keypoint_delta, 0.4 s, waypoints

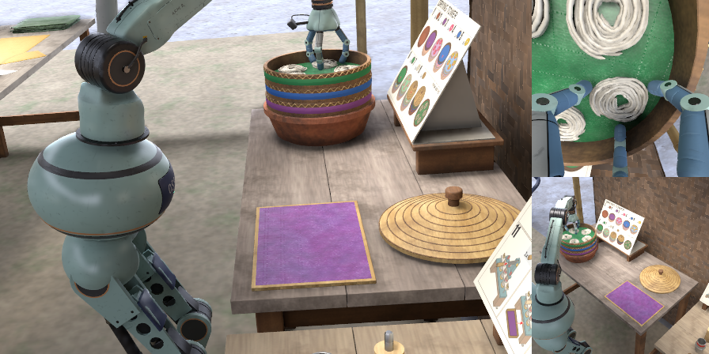R 129 500 2037, 0 100 0, 33 0 94, 82, tips 0 -50 147, 42 24 147, -42 24 147. Base. Camera 690, -3 38 92, 100 8 0

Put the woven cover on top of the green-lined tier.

R500481500498499494502499506t500497500i503502500m497502500
